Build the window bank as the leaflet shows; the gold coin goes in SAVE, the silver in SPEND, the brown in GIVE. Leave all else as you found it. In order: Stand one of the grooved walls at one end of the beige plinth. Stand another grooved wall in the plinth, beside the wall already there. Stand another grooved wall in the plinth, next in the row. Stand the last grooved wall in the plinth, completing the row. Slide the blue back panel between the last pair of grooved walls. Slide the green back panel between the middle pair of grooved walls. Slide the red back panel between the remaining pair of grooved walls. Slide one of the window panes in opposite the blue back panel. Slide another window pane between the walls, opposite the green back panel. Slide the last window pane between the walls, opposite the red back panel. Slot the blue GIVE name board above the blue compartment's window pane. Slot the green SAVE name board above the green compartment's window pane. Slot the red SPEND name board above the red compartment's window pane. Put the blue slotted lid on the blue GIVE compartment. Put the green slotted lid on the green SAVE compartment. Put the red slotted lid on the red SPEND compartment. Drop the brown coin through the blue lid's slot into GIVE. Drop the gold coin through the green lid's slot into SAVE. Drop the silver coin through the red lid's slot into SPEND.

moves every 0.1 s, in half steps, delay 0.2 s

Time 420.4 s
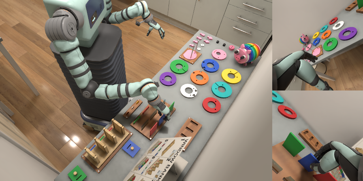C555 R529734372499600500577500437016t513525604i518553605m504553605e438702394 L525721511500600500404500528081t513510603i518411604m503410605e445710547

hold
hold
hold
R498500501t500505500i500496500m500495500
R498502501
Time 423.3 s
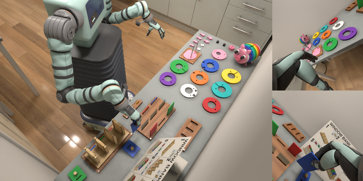C555 R492710351505600496577494437000t513533604i518545605m503545605e410701387 L525721511500600500404500528081t513510603i518411604m503410605e445710547

R417486445501500502500
R415488444
R416488446500500502500e446476501
R421490452e454480503
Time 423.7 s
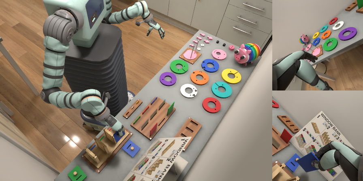C555 R473707338504600497577495437000t513533604i518545605m503545605e395696383 L525721511500600500404500528081t513510603i518411604m503410605e445711547

R432492459e462482503
R447494466e473486502
R466498479e485492502
R482502491
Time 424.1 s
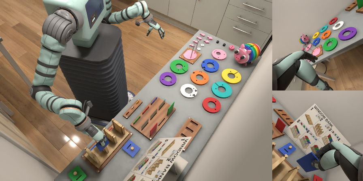C555 R456705327504600497577496437000t513533604i518545605m503545605e384691384 L525721511500600500404500528081t513510603i518411604m503410605e445710547

R492502498
hold
hold
hold
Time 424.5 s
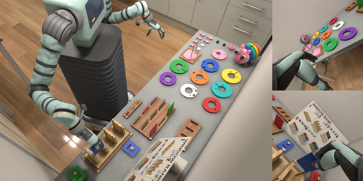C555 R452706325504600497577496437000t513533604i518545605m503545605e382690385 L525721511500600500404500528081t513510603i518411604m503410605e445710547

hold
hold
R503496503
hold
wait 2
